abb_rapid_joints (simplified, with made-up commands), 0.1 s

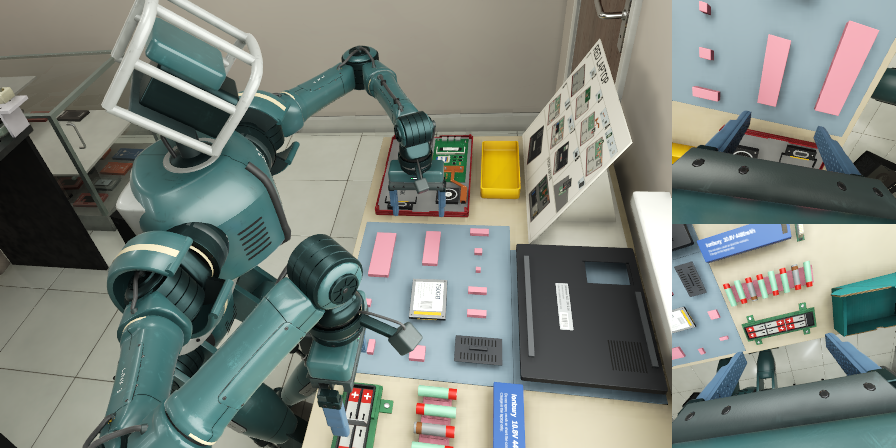R joints 114 71 -82 114 -68 115 -131, 351 -325 254, -1 0 -100, 0 -100 0, 110. L joints 90 60 -91 124 90 -90 -26, 371 230 67, -1 1 -100, -100 -2 1, 88. Torso joints 268. Base. Camera 507 -690 866, -26 71 -66, 97 21 -15
T_ROB_R: MoveAbsJ [113.9,70.7,-81.8,114.0,-68.4,114.6,-131.3], v10, fine, tool0;
T_ROB_R: g_MoveTo 110.0;
T_ROB_L: MoveAbsJ [90.0,60.4,-90.9,123.9,89.6,-89.7,-25.5], v10, fine, tool0;
T_ROB_L: g_MoveTo 88.4;
Set_torso [267.9];
Set_base [0.0,0.0,0.0];

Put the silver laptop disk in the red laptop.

T_ROB_R: MoveAbsJ [114.1,70.6,-81.8,113.8,-68.3,114.7,-131.3], v10, fine, tool0;
T_ROB_L: MoveAbsJ [91.5,50.4,-92.5,121.0,90.3,-88.5,-18.4], v400, fine, tool0;
Set_base [-0.1,-0.1,0.0];
